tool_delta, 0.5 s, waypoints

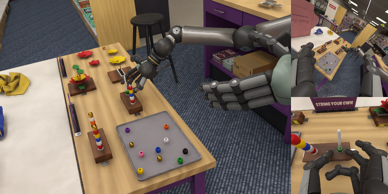R -142 613 1056, -71 66 -23, -34 -3 94, 29, tips 0 -24 145, 23 49 147, 0 22 147, -23 -22 98. L 133 235 448, -63 15 76, 66 -41 63, 126, tips 0 76 145, 23 -74 147, 0 -74 147, -23 -74 147. Base. Camera 668, -7 53 85, 99 12 0

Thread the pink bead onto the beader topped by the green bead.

R468426455509502493499t500500499i500500500m500500500r500500500 L500502500500500500500 B500500500
